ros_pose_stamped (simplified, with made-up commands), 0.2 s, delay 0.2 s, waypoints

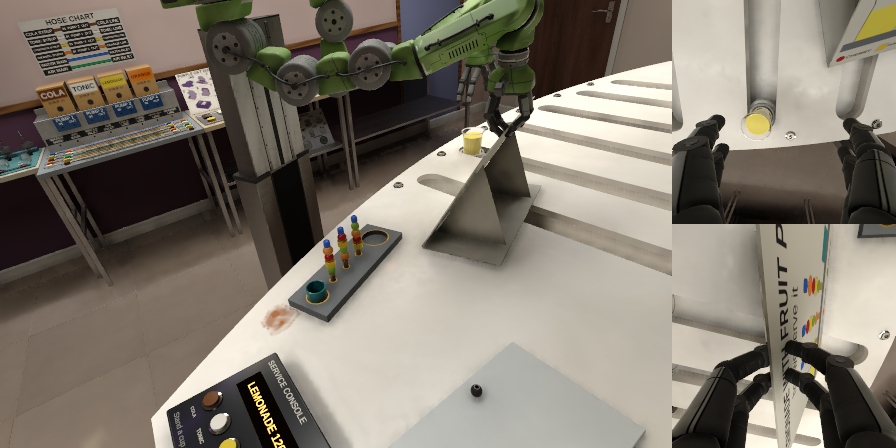R 635 88 252, -1 9 -100, -100 0 1, 0, tips 18 -7 146, 18 9 146, -18 7 146, -18 -8 146. L 448 442 234, 0 0 -100, -28 -96 0, 126, tips 18 74 147, 18 -74 147, -18 -74 147, -18 74 147. Base. Camera 864 -848 595, -56 64 -52, 80 58 -14
right_pose: {position: {x: 0.6349, y: 0.0881, z: 0.2524}, orientation: {x: -0.707, y: 0.706, z: 0.033, w: 0.029}}
right_gripper: {position: 0.0000}
right_thumb: {thumb_x: 0.0185, thumb_y: -0.0073, thumb_z: 0.1457}
right_index: {index_x: 0.0184, index_y: 0.0086, index_z: 0.1459}
right_middle: {middle_x: -0.0184, middle_y: 0.0074, middle_z: 0.1464}
right_ring: {ring_x: -0.0184, ring_y: -0.0084, ring_z: 0.1461}
left_pose: {position: {x: 0.4483, y: 0.4424, z: 0.2340}, orientation: {x: -0.990, y: 0.141, z: 0.000, w: 0.000}}
left_gripper: {position: 0.1261}
left_thumb: {thumb_x: 0.0184, thumb_y: 0.0740, thumb_z: 0.1466}
left_index: {index_x: 0.0184, index_y: -0.0741, index_z: 0.1465}
left_middle: {middle_x: -0.0184, middle_y: -0.0741, middle_z: 0.1465}
left_ring: {ring_x: -0.0184, ring_y: 0.0741, ring_z: 0.1465}
base: {forward: 0.0000, left: 0.0000, turn_left: 0.000}

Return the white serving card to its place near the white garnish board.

right_pose: {position: {x: 0.5751, y: 0.0874, z: 0.2777}, orientation: {x: -0.711, y: 0.702, z: 0.027, w: 0.029}}
right_gripper: {position: 0.0002}
right_thumb: {thumb_x: 0.0185, thumb_y: 0.0056, thumb_z: 0.1392}
right_index: {index_x: 0.0184, index_y: -0.0114, index_z: 0.1355}
right_middle: {middle_x: -0.0184, middle_y: -0.0130, middle_z: 0.1351}
right_ring: {ring_x: -0.0184, ring_y: 0.0124, ring_z: 0.1352}
left_pose: {position: {x: 0.4473, y: 0.4423, z: 0.2344}, orientation: {x: -0.991, y: 0.136, z: -0.002, w: 0.001}}
base: {forward: 0.0000, left: -0.0003, turn_left: 0.001}
